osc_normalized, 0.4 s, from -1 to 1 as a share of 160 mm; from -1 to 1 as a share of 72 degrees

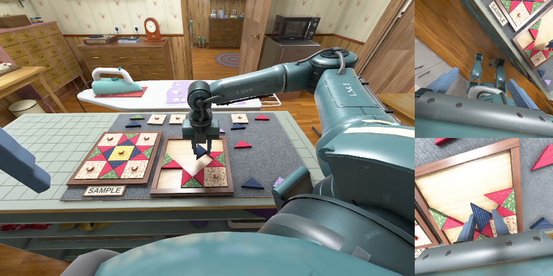R 405 -241 72, 0 0 -100, -57 -82 0, 36. L 269 106 332, 0 0 -100, 0 -100 0, 110. Base. Head -35 43. Camera 97 -48 470, 60 -42 -68, -58 -82 0

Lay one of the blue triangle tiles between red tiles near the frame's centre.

[0.001, -0.001, -0.210, 0.000, 0.000, -0.008, 0.41, 0.000, 0.000, 0.000, 0.000, 0.000, 0.000, -1.00, 0.000, 0.000, 0.000, 0.000, 0.000]
